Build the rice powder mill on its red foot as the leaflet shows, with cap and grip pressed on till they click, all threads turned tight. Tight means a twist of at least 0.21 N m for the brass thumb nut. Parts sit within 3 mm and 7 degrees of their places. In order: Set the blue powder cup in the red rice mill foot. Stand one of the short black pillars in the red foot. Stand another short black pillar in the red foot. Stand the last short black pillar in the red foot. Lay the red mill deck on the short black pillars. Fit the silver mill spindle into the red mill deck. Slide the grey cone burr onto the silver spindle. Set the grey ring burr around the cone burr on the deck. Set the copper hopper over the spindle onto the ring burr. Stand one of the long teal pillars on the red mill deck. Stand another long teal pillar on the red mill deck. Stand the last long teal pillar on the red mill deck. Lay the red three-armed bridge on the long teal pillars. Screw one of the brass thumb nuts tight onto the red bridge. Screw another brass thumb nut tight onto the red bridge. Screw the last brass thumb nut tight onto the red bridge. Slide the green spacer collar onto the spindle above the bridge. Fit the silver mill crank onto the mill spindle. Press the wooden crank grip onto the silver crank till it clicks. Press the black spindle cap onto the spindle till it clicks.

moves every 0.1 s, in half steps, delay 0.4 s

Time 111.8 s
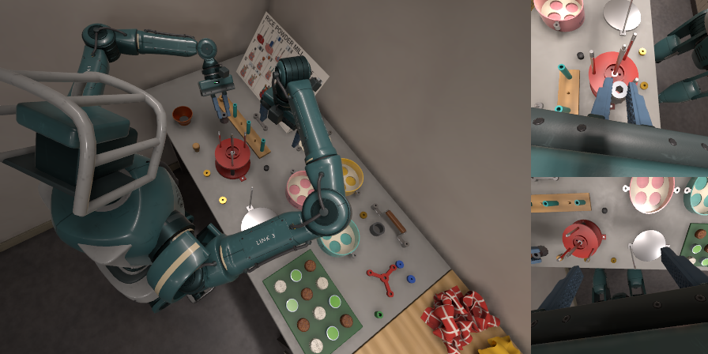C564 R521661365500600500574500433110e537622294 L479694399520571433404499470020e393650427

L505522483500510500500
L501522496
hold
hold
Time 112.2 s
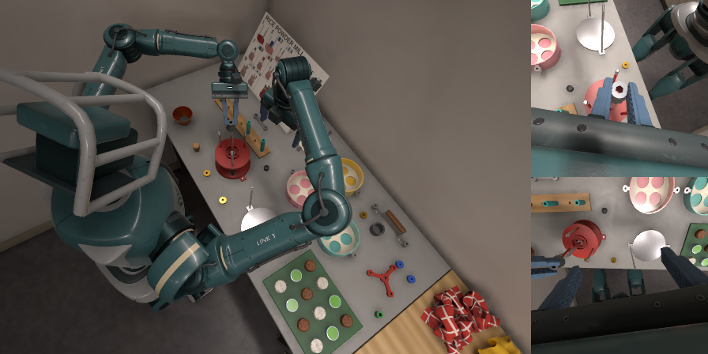C564 R521661365500600500574500433110e537622294 L484688386503571430400499495020e408647425

hold
L500502500502500498500
L500504500
L500510500
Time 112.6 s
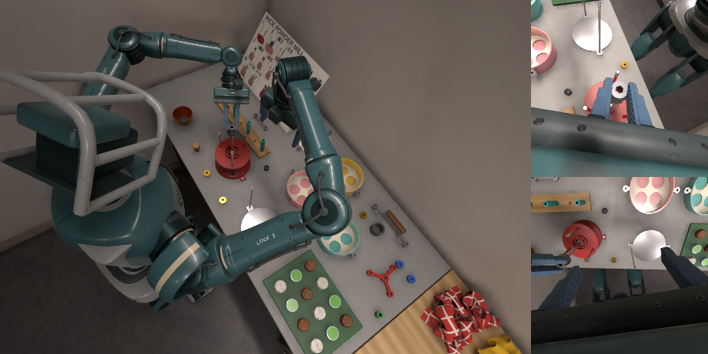C564 R521661365500600500574500433110e537622294 L484690386502571429400499497020e409648424

L500516500
L500520500
L500520500
L500520500
L500516500
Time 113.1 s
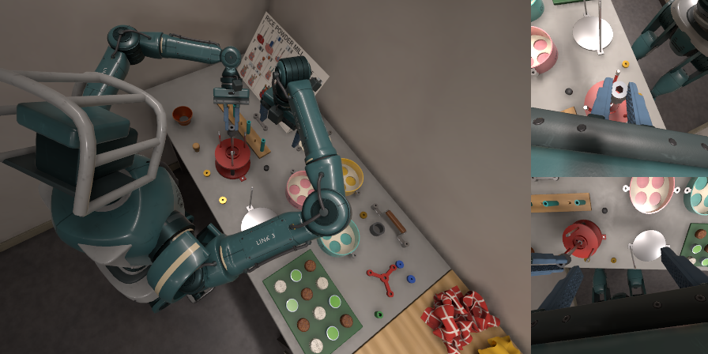C564 R521661365500600500574500433110e537622294 L484692386502571430400500497020e408649425

L500510500
hold
hold
hold
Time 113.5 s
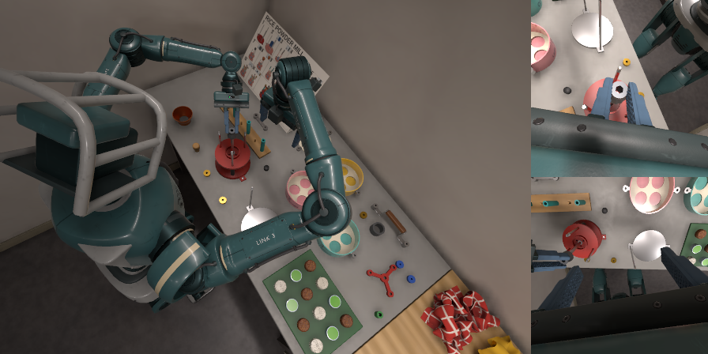C564 R521661365500600500574500433110e537622294 L484696386502571430400500497020e408651425

L500520502
L500542502
L500560500
L500568500e504524499
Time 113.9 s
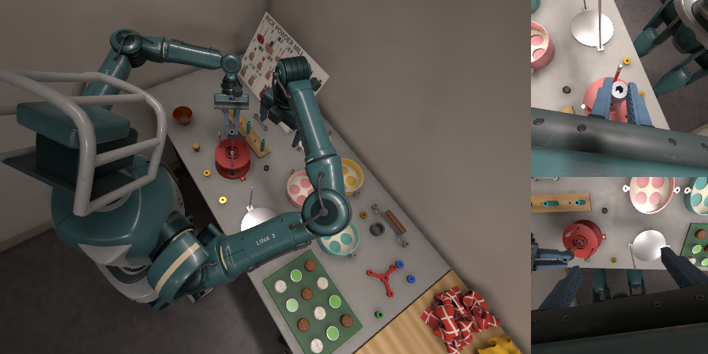C564 R521661365500600500574500433110e537622294 L484697386502571430400500497020e408651425

L500574500
L500572500
L500560500
L500548500
